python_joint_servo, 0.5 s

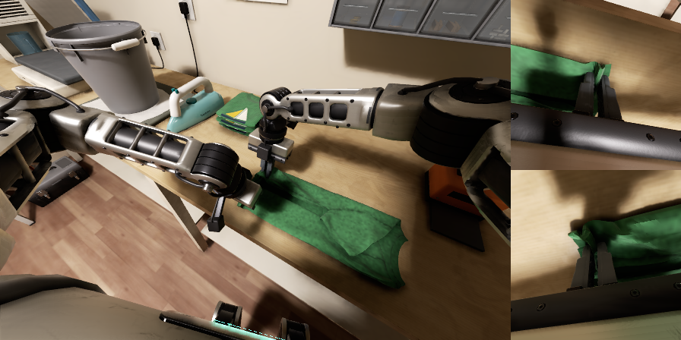R joints 89 -3 -109 61 -74 74 79, 466 57 17, -11 4 -99, -32 -95 -1, 7. L joints 79 41 -102 131 -128 77 77, 360 96 19, 33 -10 -94, 32 95 1, 7. Torso joints 437. Base. Head 12 49. Camera 115 16 427, 64 14 -75, 21 -98 0
right.servo_j([1.561, -0.045, -1.894, 1.071, -1.292, 1.299, 1.386])
right.gripper.move(0.007)
left.servo_j([1.387, 0.713, -1.774, 2.279, -2.234, 1.335, 1.343])
left.gripper.move(0.007)
torso.move(0.437)
base.move(0.000, 0.000, 0.000)
head.move(0.209, 0.856)

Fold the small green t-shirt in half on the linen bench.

right.servo_j([1.555, -0.031, -1.898, 1.085, -1.294, 1.296, 1.385])
left.servo_j([1.379, 0.697, -1.774, 2.268, -2.233, 1.336, 1.349])
head.move(0.209, 0.857)
